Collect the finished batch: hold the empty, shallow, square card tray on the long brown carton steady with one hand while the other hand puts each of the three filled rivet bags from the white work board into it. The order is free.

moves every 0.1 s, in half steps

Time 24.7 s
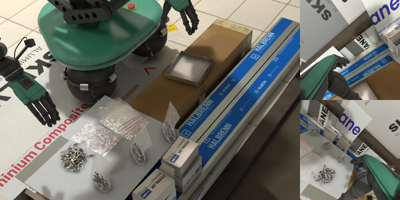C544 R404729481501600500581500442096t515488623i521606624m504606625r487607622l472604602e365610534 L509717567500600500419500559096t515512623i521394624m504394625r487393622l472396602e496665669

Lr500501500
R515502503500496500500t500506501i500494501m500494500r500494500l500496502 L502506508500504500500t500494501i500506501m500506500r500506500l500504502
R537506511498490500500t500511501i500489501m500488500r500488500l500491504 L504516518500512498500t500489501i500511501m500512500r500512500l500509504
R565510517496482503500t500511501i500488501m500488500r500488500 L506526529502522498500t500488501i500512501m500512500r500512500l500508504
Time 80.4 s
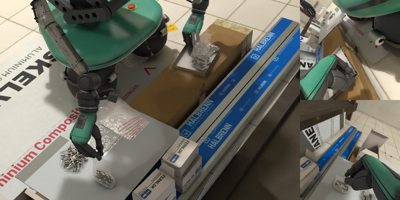C544 R445752455529595488444507417000t517539625i522554627m505544624r487547622l472549609e404652535 L527784631510600500557494582000t516460624i521447625m504449625r487451621l472451610e528654669

hold
hold
hold
hold
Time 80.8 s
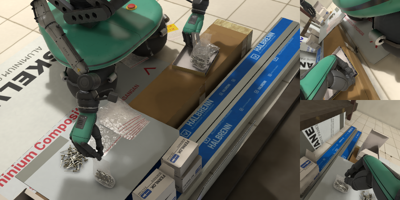C544 R445752455529595488444507417000t516539625i522554627m505543624r487547622l472549609e404652535 L527784631510600500557494582000t516460624i521447625m504449625r487451621l472451610e528654669

hold
hold
hold
hold
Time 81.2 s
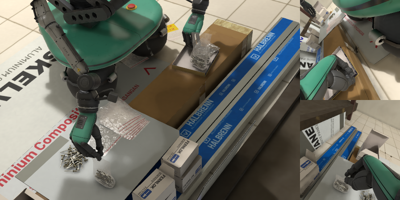C544 R445752455529595488444507417000t516540625i522554627m505543624r487547622l472549609e404652535 L527784631510600500557494582000t516460624i521447625m504449625r487451621l472451610e528654669

hold
hold
hold
hold
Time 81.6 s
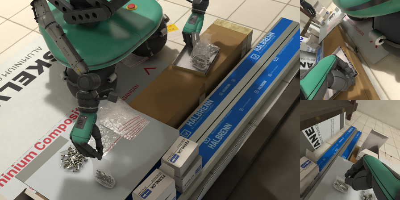C544 R445752455529595488444507417000t515539625i521552626m505543624r487547622l472549609e404652535 L527784631510600500557494582000t516460624i521447625m504449625r487451621l472451610e528654669

hold
hold
hold
hold
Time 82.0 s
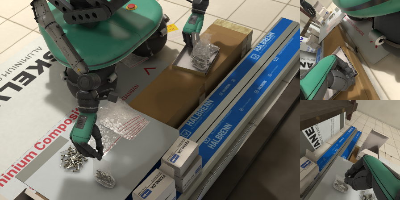C544 R445752455529595488444507417000t517540625i522553626m505544624r487547622l472549609e404652535 L527784631510600500557494582000t516460624i521447625m504449625r487451621l472451610e528654669

hold
hold
hold
hold
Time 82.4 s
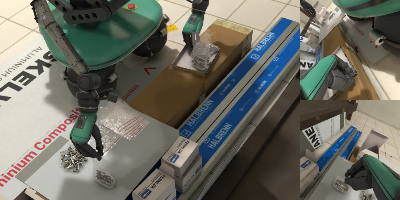C544 R445752455529595488444507417000t515540625i522552626m505544624r487547622l472549609e404652535 L527784631510600500557494582000t516460624i521447625m504449625r487451621l472451610e528654669

hold
hold
hold
hold
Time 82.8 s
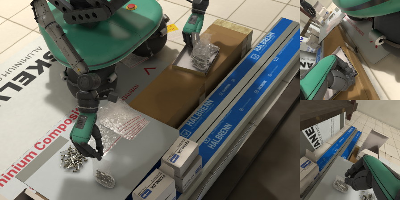C544 R445752455529595488444507417000t515539625i522553627m505543624r487547622l472549609e404652535 L527784631510600500557494582000t516460624i521447625m504449625r487451621l472451610e528654669

hold
hold
hold
hold
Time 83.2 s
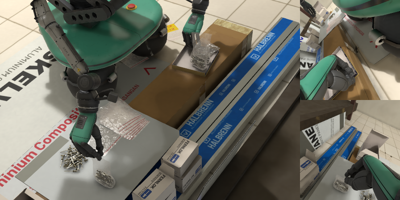C544 R445752455529595488444507417000t516540625i522553626m505544624r487547622l472549609e404652535 L527784631510600500557494582000t516460624i521447625m504449625r487451621l472451610e528654669

hold
hold
hold
hold
